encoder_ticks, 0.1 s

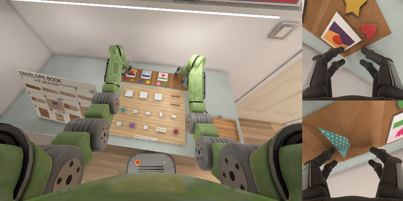R joints 4 19 20 72 150 102 83, 680 -238 33, 45 -1 -89, 44 87 21, 86, tips 18 -51 147, 18 51 146, -18 51 146, -18 -51 147. L joints -1 40 10 50 149 92 100, 747 203 27, 39 6 -92, -56 81 -18, 41, tips 18 28 147, 18 -29 147, -18 -28 147, -18 28 147. Torso joints 682. Base. Head 0 60. Camera 99 0 692, 50 0 -87, 0 -100 0
2099,2269,2273,2868,3752,3208,2995,86,18,-51,147,18,51,146,-18,51,146,-18,-51,147,2037,2505,2166,2614,3739,3099,3188,41,18,28,147,18,-29,147,-18,-28,147,-18,28,147,682,0,0,2048,2047,2732

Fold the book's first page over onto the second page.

2101,2268,2268,2867,3765,3197,2998,85,18,-50,147,18,52,146,-18,51,146,-18,-51,147,2036,2505,2167,2615,3738,3102,3188,41,18,29,146,18,-29,147,-18,-28,147,-18,28,147,682,0,0,2048,2048,2731
